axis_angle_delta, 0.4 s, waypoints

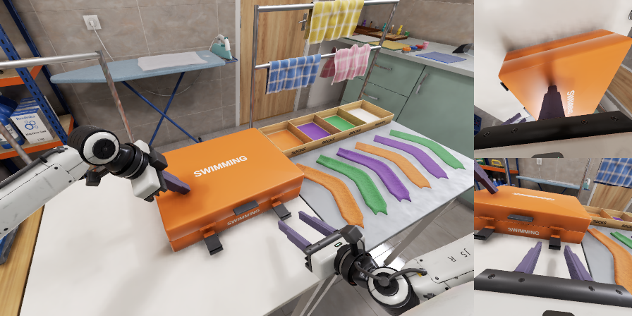R 397 -313 850, 90 5 -42, 5 -100 0, 59. L 566 -65 922, 18 -51 -84, 98 4 19, 0. Base. Head -24 40. Camera 147 -35 1361, 70 -31 -64, -41 -91 0

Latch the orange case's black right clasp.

right position: 0.0 -0.4 -1.4; rotation: -0.12 0.99 -0.01 2.8; gripper: 5.4
left position: 0.0 0.0 -0.6; rotation: 0.67 0.74 -0.06 0.6; gripper: 0.3
base: -0.1 0.0 0.1
